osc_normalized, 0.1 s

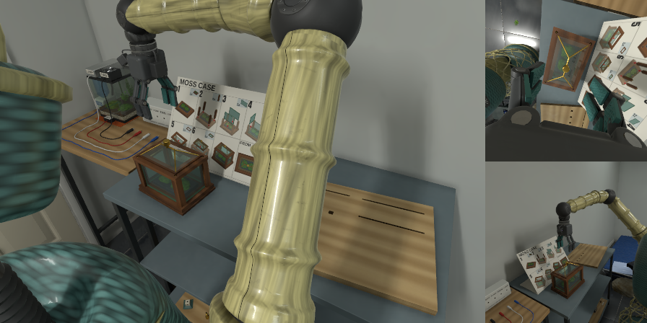R 623 209 301, 0 0 -100, 96 -30 0, 80. Camera -18 -289 660, 75 30 -59, 34 -94 -5

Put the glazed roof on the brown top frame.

done
